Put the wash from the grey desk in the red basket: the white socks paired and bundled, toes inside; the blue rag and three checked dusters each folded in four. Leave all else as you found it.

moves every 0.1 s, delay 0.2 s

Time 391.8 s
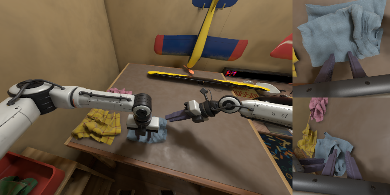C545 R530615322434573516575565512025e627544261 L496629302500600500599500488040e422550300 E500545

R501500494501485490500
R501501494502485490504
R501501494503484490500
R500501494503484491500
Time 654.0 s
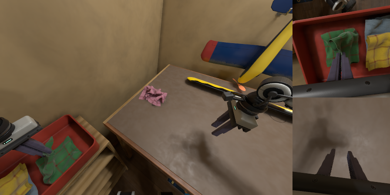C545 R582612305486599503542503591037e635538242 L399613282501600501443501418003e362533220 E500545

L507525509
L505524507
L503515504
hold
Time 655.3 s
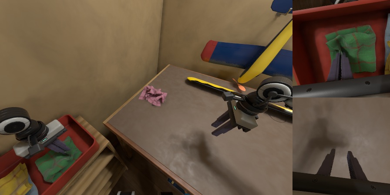C545 R582612305486599503542503591037e635538242 L403631288499600500443500418003e361539231 E500545

L502500503
L502500504500500500518
L502500504
L502500503500500500508
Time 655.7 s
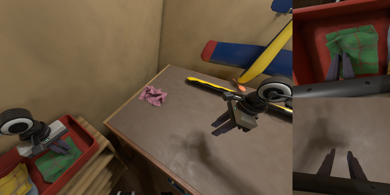C545 R582612305486599503542503591037e635538242 L404631289499600500443499418021e362540232 E500545

L502500503
L502500503
hold
hold
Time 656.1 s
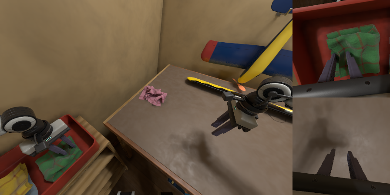C545 R582612305486599503542503591037e635538242 L405631290499600500443499418029e362541233 E500545

hold
L503496504
L506492509500500500497
L508492512
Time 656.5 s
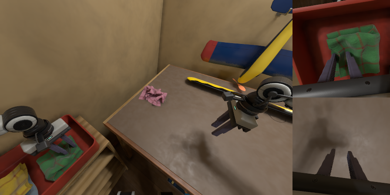C545 R582612305486599503542503591037e635538242 L406630292499600500443499418029e362542234 E500545

L509493513
L507486509
L503475504
L500465500499500501500
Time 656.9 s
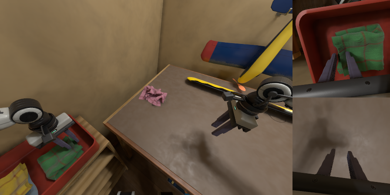C545 R582612305486599503542503591037e635538242 L409626296499600500443499418026e363544239 E500545

L498460497497500502506
L496459494494500503500
L494463492493500504500
L496478494495500503500
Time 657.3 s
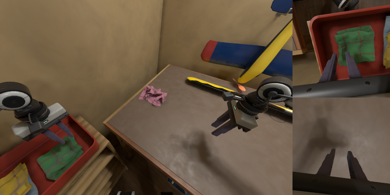C545 R582612305486599503542503591037e635538242 L408608295497600496443494418026e363541240 E500545

L499493498
hold
hold
hold
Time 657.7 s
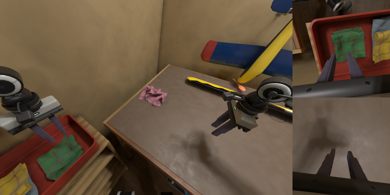C545 R582612305486599503542503591037e635538242 L407603294494599491443489418032e363541242 E500545

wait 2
R497499502500497499500 L506499506500496500500
R494499505500494498500 L513497512501492499500e504501516
R493498508499491498500 L518496518501489498500e505500520
R492498508499490498500 L521495520501487497500e508503524
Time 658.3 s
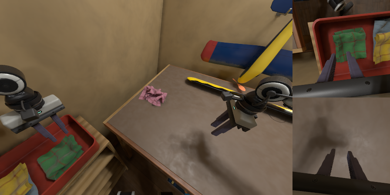C545 R580612306488599502536502593037e634537245 L411602297496600491450490414032e364542245 E500545

R490497508500488497500 L524495523502486497500
R488497509500487496500 L527494525503484497503
R488497511500487496500 L528494527503483496500
R488497512500486497500 L529494528502483496500
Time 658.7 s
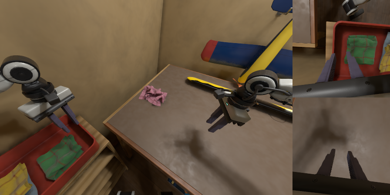C545 R576610310492600500521502598037e631537254 L420599306501600494468494405032e368543257 E500545

R487497512500485497500 L530495529502482497500
R487497512501485497500 L530496529503482497500
R487498511501485497500 L529496528503482497500
R487498511501485497500 L528497527502483498500
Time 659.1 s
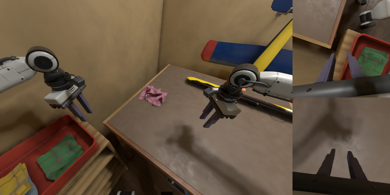C545 R571609315497600499498501600037e626536263 L434597319507600498495498400035e376545269 E500545

R487498512501485498500 L527499526501484498500
R487499512502485499500 L526501525501484498500
R487499511502484499500e491497512 L525502524502484497500
R487499512502484499500e489495513 L525503524502484497500
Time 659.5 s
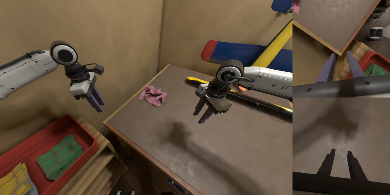C545 R565608320500600500475500597037e621536271 L446597330510599501521499402035e385546280 E500545

R487499513503483499500 L525505524501484498500
R487500512503483500500 L525507524501484498500
R487498513503483501500 L525507524502484497500
R487499513503482501500 L524508524502484498500
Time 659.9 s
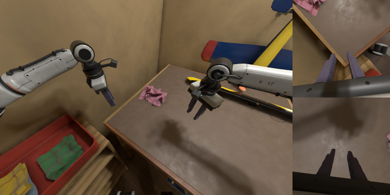C545 R558608326501600505448496585037e617535276 L459599342513599507547500412035e394548287 E500545

R486500514503482501500 L525509525502484498500
R486500514503483501500 L525510525502484498500e524501513
R484499514503483501500 L525511524502484499500
R484499515503483501500 L525510525503484499500
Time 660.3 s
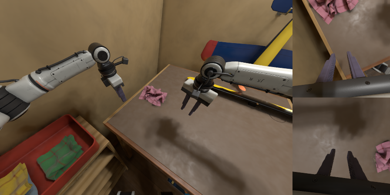C545 R553608332498600508429492570037e613535280 L468603352514598511565499424035e405549294 E500545

R483500516503483501500 L526512526502485499500
R482501516503483501500 L526516527502485499500
R480503518503483501500 L527521529502484499500
R478503520503483501500 L527525529502485499500
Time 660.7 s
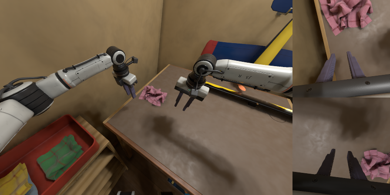C545 R545608339494599512413489548037e608536284 L480609363512598516582500442035e420551299 E500545

R480503518502485501500 L524525526502487500500
R484503514502488501500 L519521521501489500500
R491502508502493501500 L511511512501494499500
L504503505
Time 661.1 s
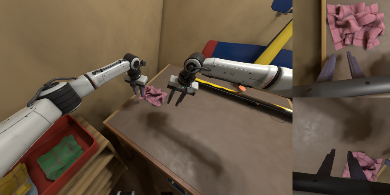C545 R537609346489599513405486527037e601538289 L490619374508598519592500460035e440552301 E500545

L500500501501500500500
hold
hold
hold
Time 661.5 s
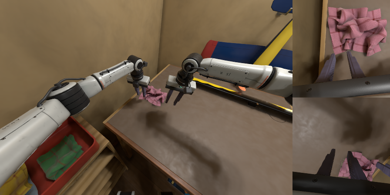C545 R536609347489598513404486525037e601538290 L491620376508598521592500462035e442553301 E500545

L495503505500494500500
L490506509500487500497
L490507511500486500500
L493509510500488500500
L499510507501493500500
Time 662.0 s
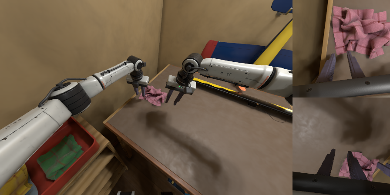C545 R536609347489598514404486525037e601538290 L488622379505598521597500476035e445552300 E500545

L505512503
L508514501
L510514500
L509515499
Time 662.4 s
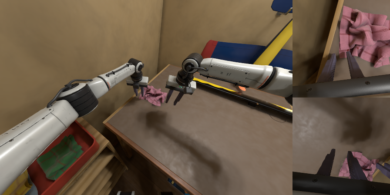C545 R536609347489598514404486525037e601538290 L489628381504597522598500482032e452553299 E500545

L507514499
L503509499
hold
hold
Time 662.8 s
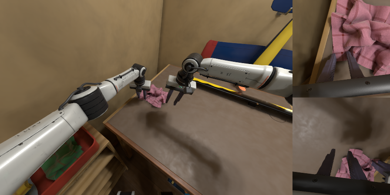C545 R536609347489598514404486525037e601538290 L492632381504597523598500482032e459554298 E500545

L500504499499500500490
L500504499499500500490
L500504499500500500490
L499504500500500501490
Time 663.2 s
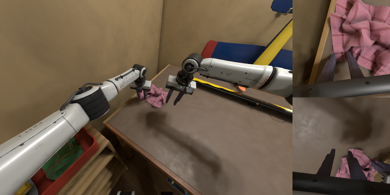C545 R536609347489598514404486525037e601538290 L492632381504597522598500482029e460554298 E500545

L499504500499500500490
L499504499499500500490
hold
L498504500500499500494
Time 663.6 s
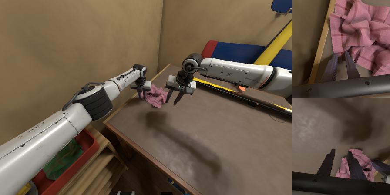C545 R536609347489598514404486525037e601538290 L492632381504597522598500481012e462553297 E500545

L498504500500499500494
L498504500500500501494
L498504499500500501495
L499504499
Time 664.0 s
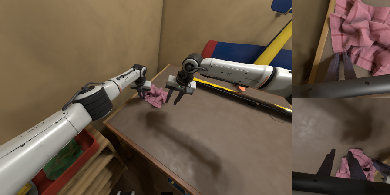C545 R536609347489598514404486525037e601538290 L492632381504597522598500482003e462553297 E500545

hold
hold
hold
hold
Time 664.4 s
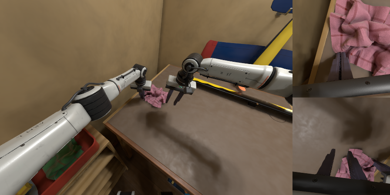C545 R536609347489598514404486525037e601538290 L492632381504597523598501482002e461554298 E500545

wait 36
R494503505500499498497 L495498499499501498500
R488506511501498497500 L492491499500502496500
R484509514502497496500 L488485499500502495500
R483510515502496496500 L487481498500503495500e462497505
R484511516501497496500 L486482500500503495500
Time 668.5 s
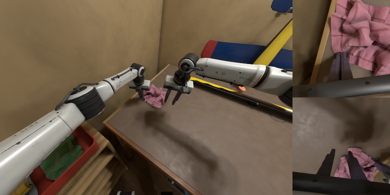C545 R533611350491599514403488523037e595539293 L490629380508597522598497480002e448556299 E500545

R484512515501498496500 L482485501499503494500
R484513515501498495500 L479486502499503493500
R485513515501498495500 L479487503499503494500
R488512513500499496500 L481490503499503495500
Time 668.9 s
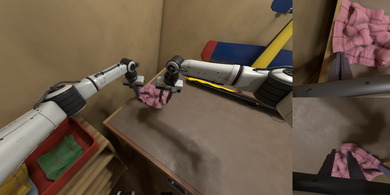C545 R525616357497599515402495519034e581541298 L483622380517596521596489476002e434555300 E500545

R491510511 L485492502499503496500
R495505506501500499500 L491495501
hold
hold
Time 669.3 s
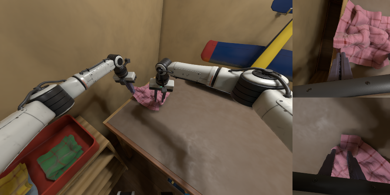C545 R521621362502599514401500517034e572543300 L475618381524595519594481472002e428554300 E500545

R500500500
hold
hold
hold
R493502494498501500500
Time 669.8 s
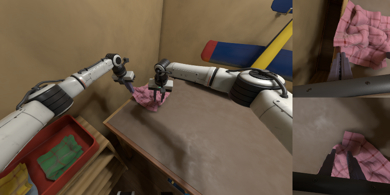C545 R520621362502599515401500517034e572543300 L475618382524595519594482472002e428554300 E500545

R486503487497501501500
R483505483497502501500
R484507482497503500500
R486513485497502500500
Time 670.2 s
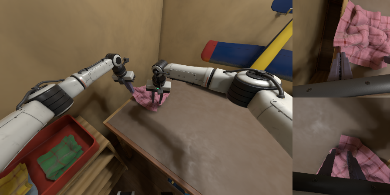C545 R515623357502599511402500520034e570544301 L475618382524595519594482472002e428554300 E500545

R490519489497502501500
R495523494
R498522498
R500514500
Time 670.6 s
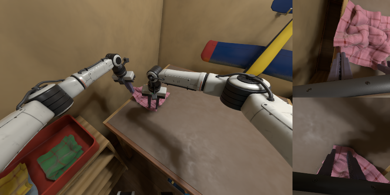C545 R511630353502600508402500522034e566548300 L475618382524595519594482472002e428554300 E500545

hold
R501504500500500500497
R501504500500500500496
R501504500500500500509
hold
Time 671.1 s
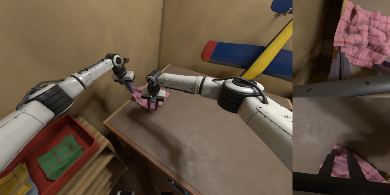C545 R511633353501600508402500522034e566549301 L475618382524595519594482472002e428554300 E500545

hold
hold
hold
hold
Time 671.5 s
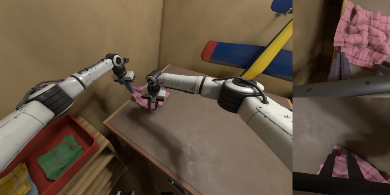C545 R511633353501600508402500522033e566549301 L475618382524595519594482472002e428554300 E500545

hold
R501504500500500500490
R501504500500500500490
R501504500500500500490
R501504500500500500490
R501504500500500500490
